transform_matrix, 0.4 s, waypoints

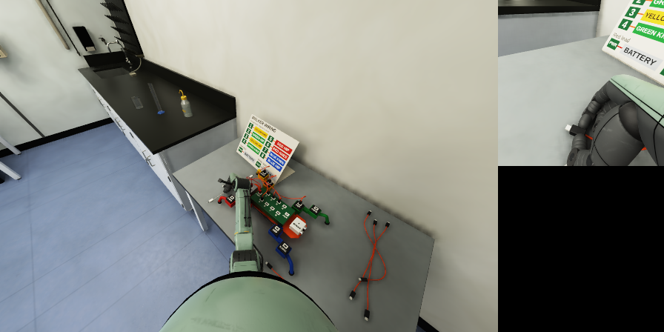R 760 141 -2, 8 50 -86, 98 -19 -2, 2, tips 23 39 129, 25 69 131, 8 53 89, -13 48 80. Base. Head 0 44. Camera 112 0 807, 72 0 -69, 0 -100 0
matrix: 0.174 0.982 0.078 0.760 0.847 -0.189 0.497 0.141 0.503 -0.020 -0.864 -0.002; gripper: 0.002; thumb: 0.023 0.039 0.129; index: 0.025 0.069 0.131; middle: 0.008 0.053 0.089; ring: -0.013 0.048 0.080
base: 0.000 0.000 0.000
head: 0.000 0.767

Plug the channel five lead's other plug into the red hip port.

matrix: 0.174 0.982 0.077 0.760 0.847 -0.189 0.497 0.141 0.502 -0.022 -0.864 -0.003; gripper: 0.000; thumb: 0.023 0.051 0.124; index: 0.026 0.059 0.125; middle: 0.008 0.053 0.085; ring: -0.013 0.048 0.076
